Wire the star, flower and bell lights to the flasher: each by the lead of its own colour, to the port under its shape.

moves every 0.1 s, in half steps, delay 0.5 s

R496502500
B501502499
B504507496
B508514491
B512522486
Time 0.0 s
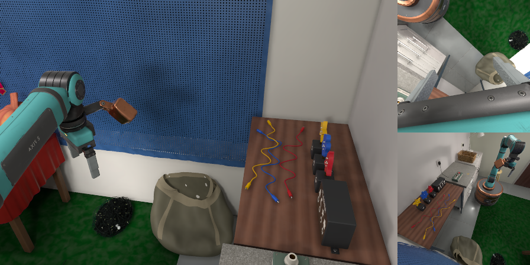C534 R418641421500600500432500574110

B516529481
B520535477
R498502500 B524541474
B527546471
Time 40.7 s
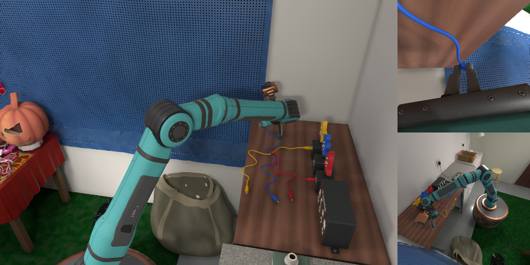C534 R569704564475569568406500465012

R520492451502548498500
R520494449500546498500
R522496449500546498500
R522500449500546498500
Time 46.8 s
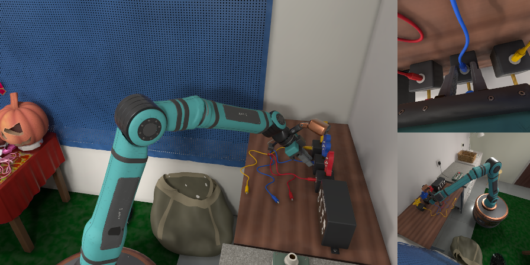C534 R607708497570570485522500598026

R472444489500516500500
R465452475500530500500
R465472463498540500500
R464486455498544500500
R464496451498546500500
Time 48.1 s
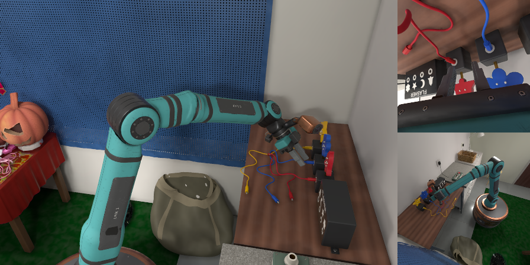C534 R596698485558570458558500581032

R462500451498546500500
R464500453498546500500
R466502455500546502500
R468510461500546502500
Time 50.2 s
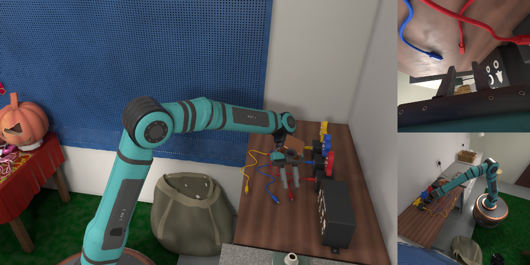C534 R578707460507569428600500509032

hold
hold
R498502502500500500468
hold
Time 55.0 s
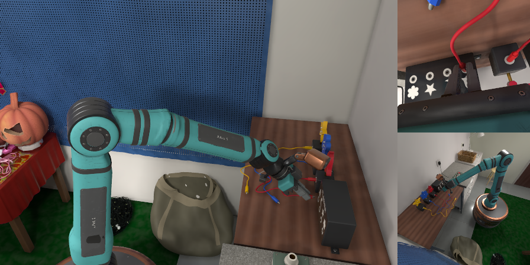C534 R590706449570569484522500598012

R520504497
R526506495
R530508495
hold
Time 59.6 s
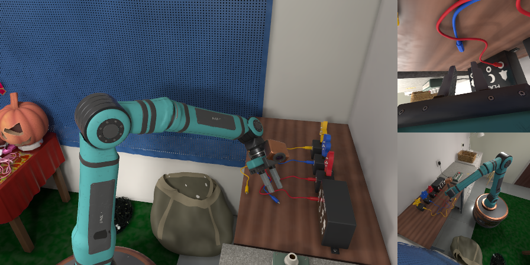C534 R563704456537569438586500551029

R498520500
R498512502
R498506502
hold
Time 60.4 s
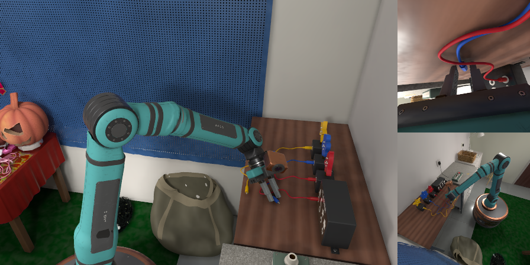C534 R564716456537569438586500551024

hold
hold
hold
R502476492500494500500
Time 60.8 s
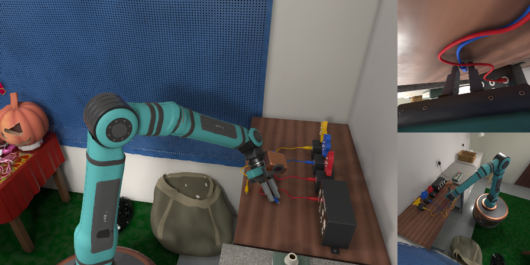C534 R564716456537569438586500551012

R505450480500488500500
R512424455500474500500
R520418437500462500500
R525420423500454498500
R527430419500452498500
R525450417500452496500
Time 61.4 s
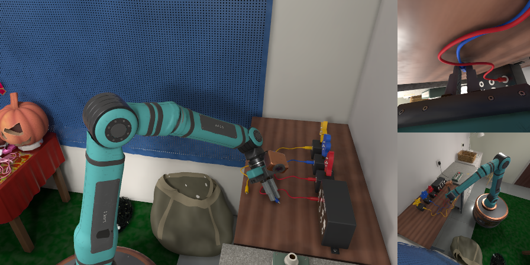C534 R564714455538569439585500553011

R525468417500452498500
R525484417500450498500
R527494417500450498500
R529502419500450498500
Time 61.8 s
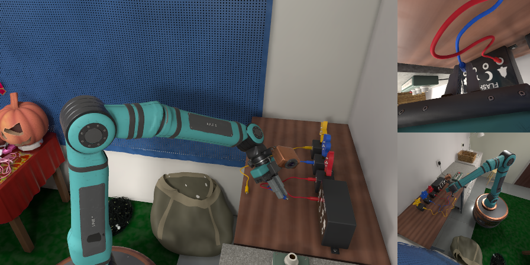C534 R568701445549570448572500569011

R529508425500454498500
R532516441500464498500
R530522459500474498500
R521520477
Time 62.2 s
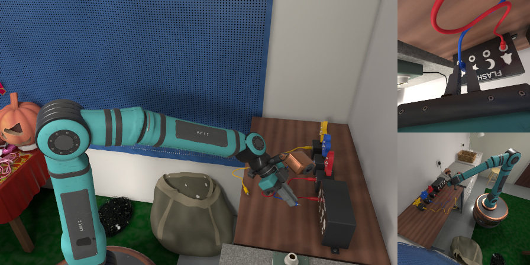C534 R573695431562570465549500587011

R510512490
hold
hold
hold
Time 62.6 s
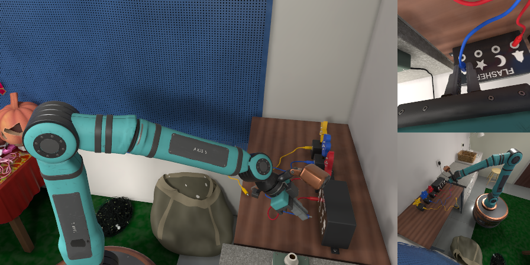C534 R578697418569570482526500597011

hold
hold
hold
R502514502
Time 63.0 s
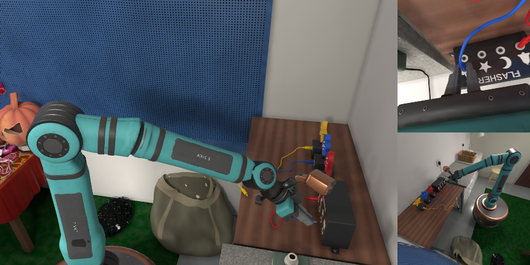C534 R581699416570569484522500598011

R504528502500500502500
R508542500
R510546500
R514538497500500502500
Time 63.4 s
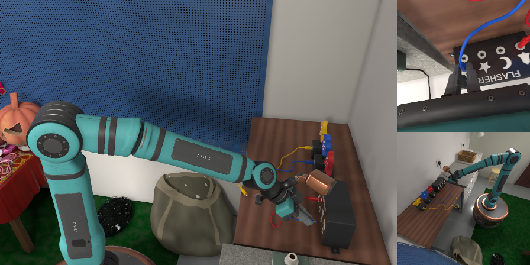C534 R581699416570569484522500598011

R516528497
R516514497
R514506497
R514502497
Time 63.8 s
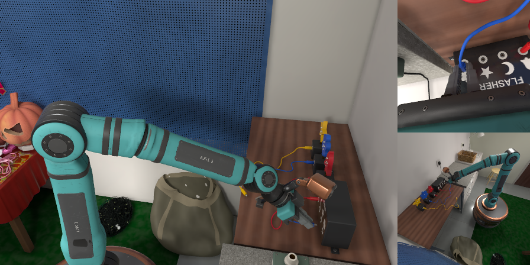C534 R582704416570570485522500598011

R514500497
R516502497
R520504497
R524506495
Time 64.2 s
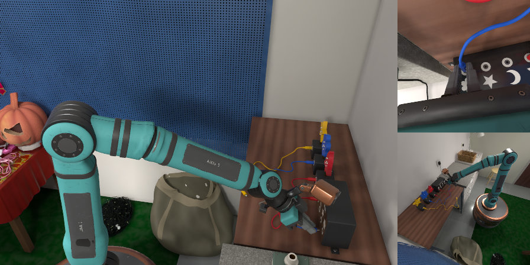C534 R585708415569571485522500598011

R530506495
hold
R522508497498498498500
hold
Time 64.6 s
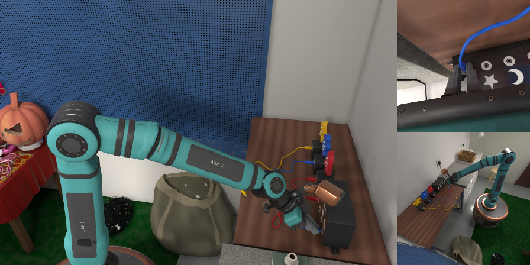C534 R587708415569571484522500598011

hold
hold
R508504502
R498502502
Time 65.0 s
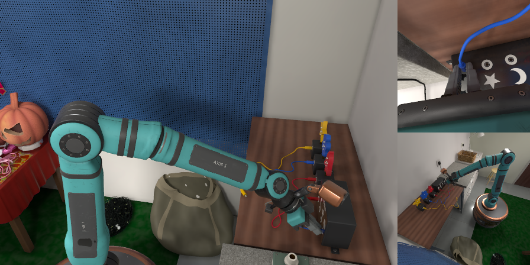C534 R589708414568572485522500598011

R496500504
R496500502
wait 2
R498500502500500498515
hold
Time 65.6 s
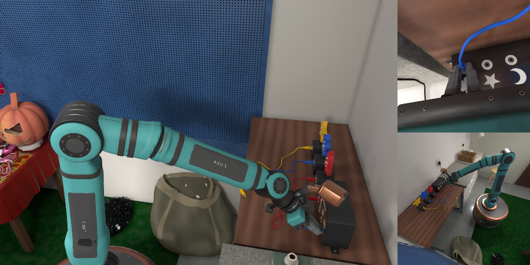C534 R589708414568572484522500598011

hold
hold
hold
hold
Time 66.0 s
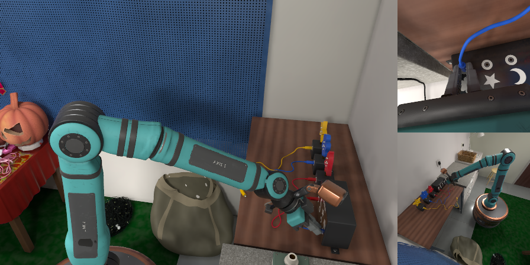C534 R589708414569571484522500598011

R488476504
R476452511500504500503
R455442532500516500500
R438452554500532500500
R425472573500542500500
R419486579500546498500
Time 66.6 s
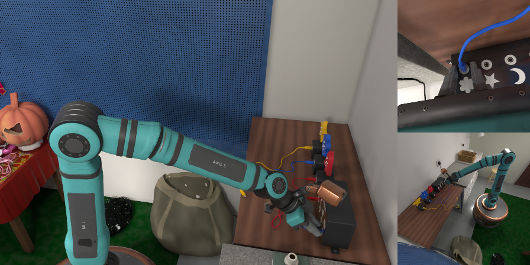C534 R588708415569571485522500598026

R417498581498548498500
R417504583498548500500
R417506585498548500500
R417506585500548500500
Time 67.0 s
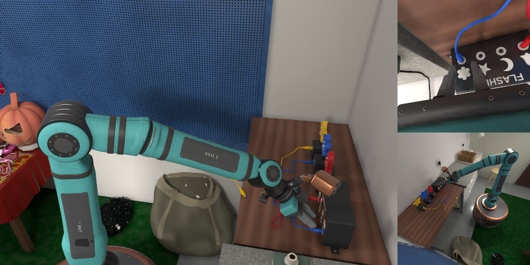C534 R583700419567571479529500596029

R415504585500548500500
R415502585500548502500
R413500587500550502500
R413500587500550502500
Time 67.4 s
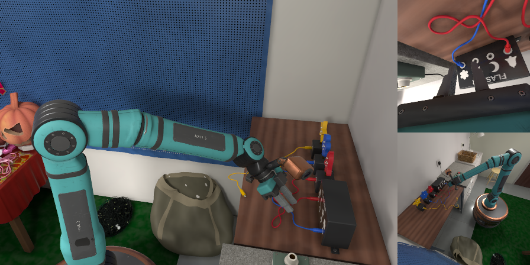C534 R567698434559570459557500582029

R415510587498548502500
R419522581498546502500
R436536565500536502500
R456544544500526502500
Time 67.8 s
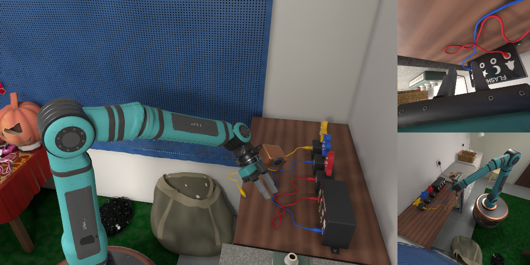C534 R553698448546570445578499563029

R477536523
R488522510
hold
hold
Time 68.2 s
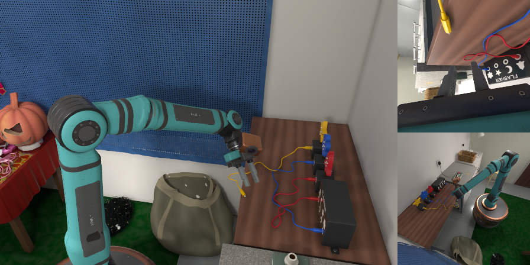C534 R539699462529569434592499540029

hold
hold
R498520502
R498538502
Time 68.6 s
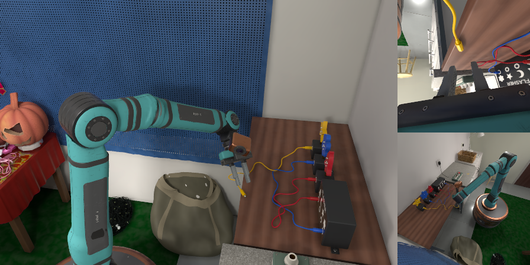C534 R536704466523569432595500532029

R500552502
R500552502
R498542502
R498530502
R498518502
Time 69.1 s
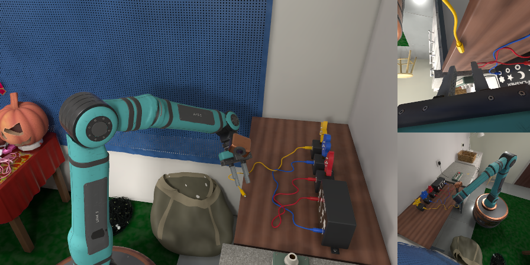C534 R535707466523569432595500532029

R498512502
hold
hold
hold
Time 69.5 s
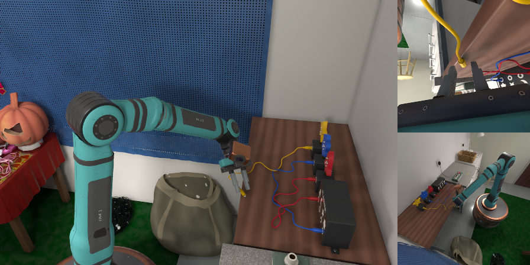C534 R536714466523569432595500532029

R498502502502500500471
hold
hold
hold
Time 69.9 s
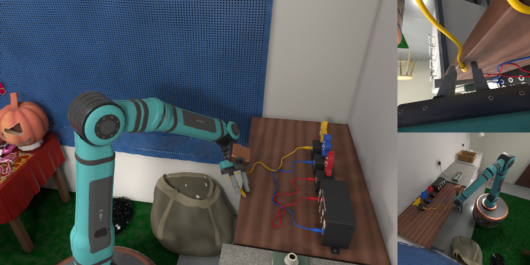C534 R536716466523569432595500532029

hold
hold
R504478496500494500500
R512452490500488500500
R529428475500476500500
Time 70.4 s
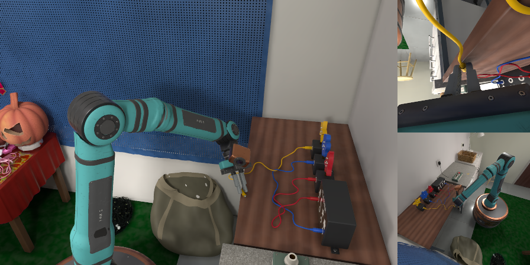C534 R536716466523570432595500532012

R545422462498466498500
R556428450498458498500
R562436444498454498500
R566450441500454498500
R568464439500454498500
R570478439500454498500
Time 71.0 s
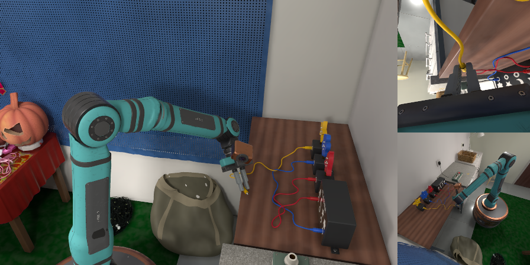C534 R538710464527570434593500538012

R570488439500454498500
R572492439500452498500
R572496437500452498500
R570498437500452498500
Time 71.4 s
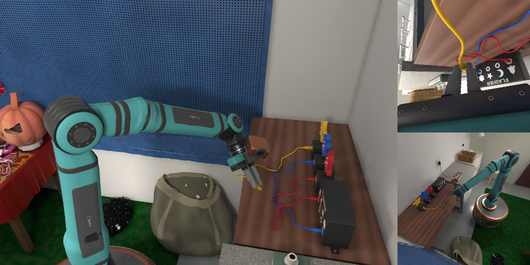C534 R550697454544570444578501562012

R570500439500454498500
R570504441500454498500
R570508445500458498500
R562516456500466498500
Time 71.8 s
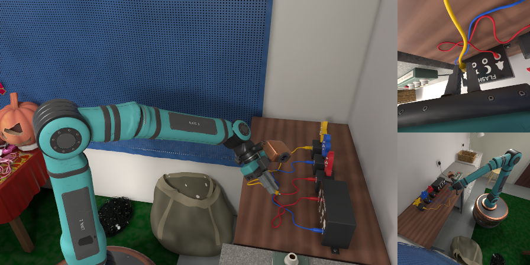C534 R562695444557570458559501581012

R549520468500476498500
R529518483
hold
hold
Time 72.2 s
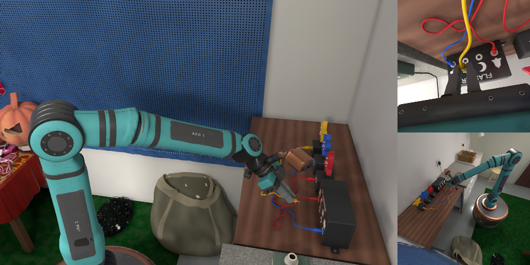C534 R574695433566571475535501594012

hold
hold
R502516500
R504530500500500498500
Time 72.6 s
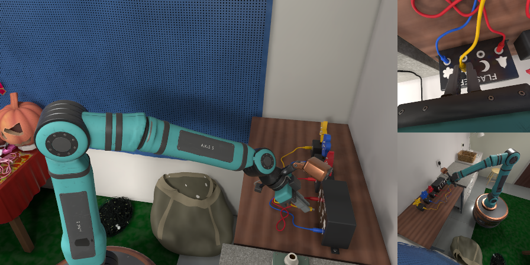C534 R583698428570570484522500598012

R508544498
R510548498500500496500
R512540498
R514530497
R514516497
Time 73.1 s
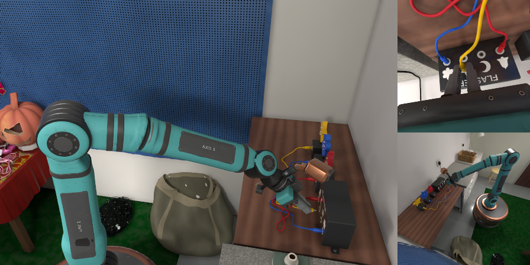C534 R583698428570570484522500598012

R514506497
R514502499
R514502499
R516502497
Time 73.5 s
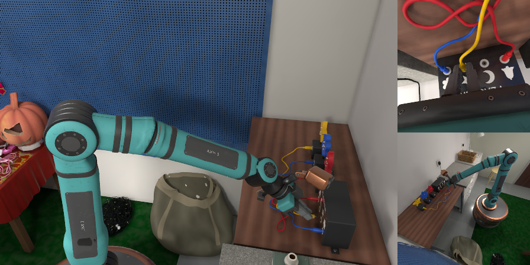C534 R585706427571569484522500598012

R522504495
R530504495
R534508493
hold
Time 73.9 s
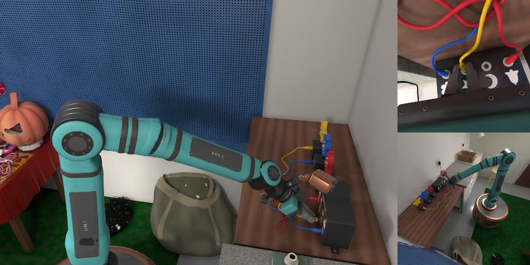C534 R588708426571569484522500598012

hold
hold
hold
R508506500
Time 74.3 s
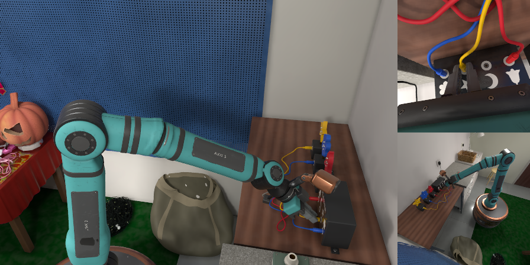C534 R589708426570570484522500598012

R498502502
R496502502
hold
hold
hold
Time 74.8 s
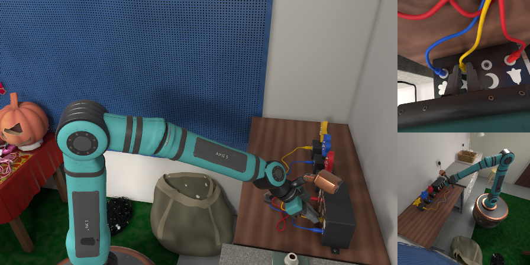C534 R590708426570570485521500598012

R498502500500502500514
hold
hold
hold
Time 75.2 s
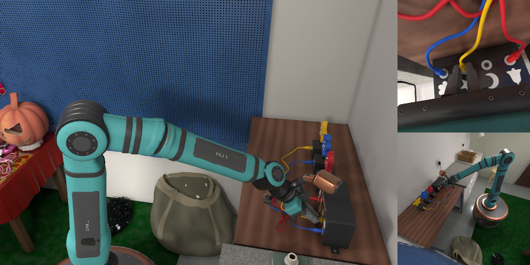C534 R590708426571569485521500598012

hold
hold
hold
R488476504
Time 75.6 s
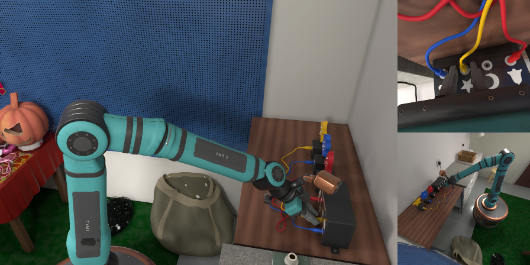C534 R590708426571569484522500598026

R476450507500500500534
R449426514500500506500
R423418519503500514500
R403420524505500522500
R397426526505500524500
R409442524505498522500
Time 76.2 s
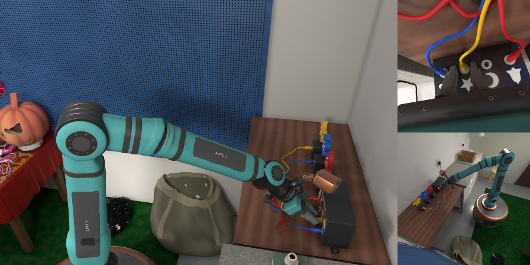C534 R590706426571569484522500598029

R429456519505498518500
R456476512
hold
hold
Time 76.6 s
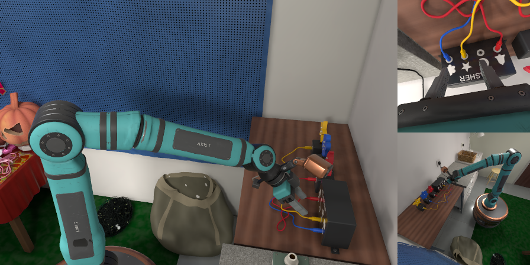C534 R577692429565575485522500597060

hold
hold
hold
hold
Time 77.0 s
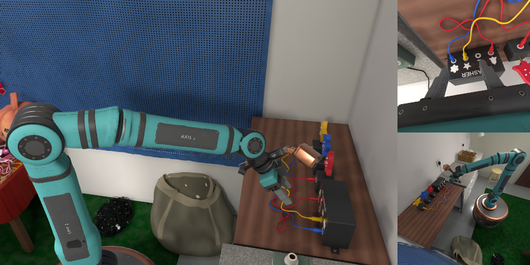C534 R566685431558581488521500598060

hold
hold
hold
hold
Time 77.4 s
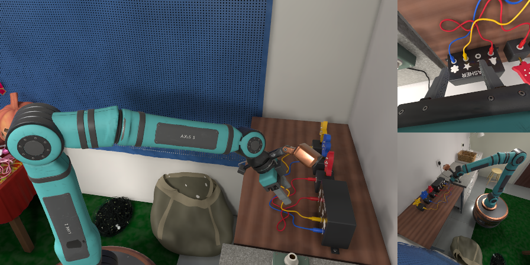C534 R566685431557581488521500598060

hold
hold
hold
hold
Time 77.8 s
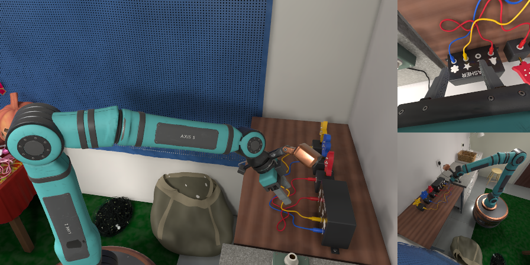C534 R566685431557581488521500598060

done
